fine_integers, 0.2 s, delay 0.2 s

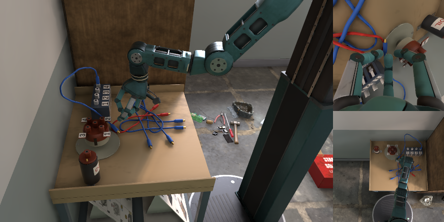R 571 -144 75, 57 23 -79, 74 28 61, 24, tips 0 -23 153, 21 12 152, 12 -7 129. Base. Camera 659 632 705, -26 -74 -62, -96 29 5
57113,-14373,7466,15163,22053,7635,2413,0,-2325,15251,2051,1184,15222,1226,-708,12929,0,0,0

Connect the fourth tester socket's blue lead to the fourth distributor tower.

56906,-13980,7391,14878,19340,6611,2419,0,-2295,15252,2061,1184,15223,1231,-700,12905,-4,0,-4
